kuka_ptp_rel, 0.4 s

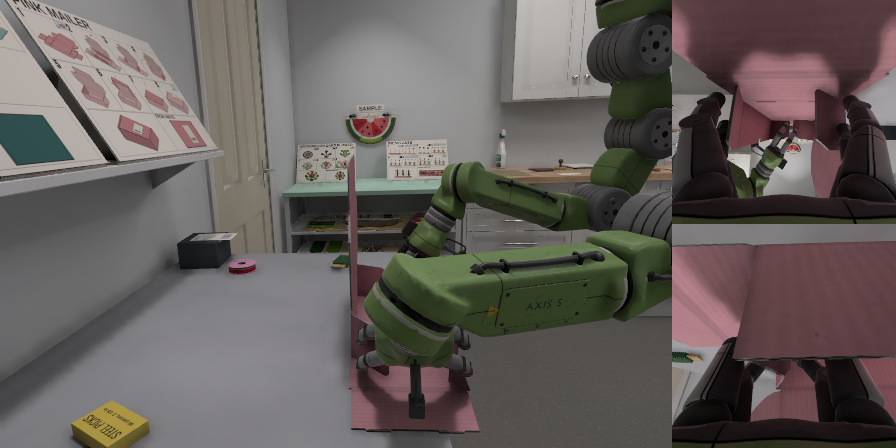R joints -13 -16 34 93 21 -93 -50, 544 -116 893, 54 1 -84, -1 100 0, 0, tips 18 -3 146, 18 9 146, -18 5 146, -18 -7 145. L joints 19 16 29 47 101 -139 -141, 536 168 896, -6 -76 -65, 100 -8 0, 126, tips 18 74 147, 18 -74 147, -18 -73 147, -18 76 146. Torso joints 759. Base. Camera 587 725 1215, 9 -97 -22, -100 -8 -4

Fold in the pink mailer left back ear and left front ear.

R: PTP_REL {A1 0.02, A2 -0.04, A3 0.00, A4 0.05, A5 0.01, A6 0.01, A7 -0.02}
R: GRIP(0.5)
R: SET_ring({ring_x 0.0, ring_y -0.9, ring_z 0.0})
L: PTP_REL {A1 0.15, A2 -2.34, A3 2.09, A4 2.69, A5 -0.39, A6 2.51, A7 2.91}
L: GRIP(113.0)
L: SET_thumb({thumb_x 0.0, thumb_y -11.1, thumb_z 0.1})
L: SET_index({index_x 0.0, index_y 11.7, index_z -0.2})
L: SET_middle({middle_x 0.0, middle_y -3.0, middle_z -1.0})
L: SET_ring({ring_x 0.0, ring_y 6.2, ring_z -3.1})
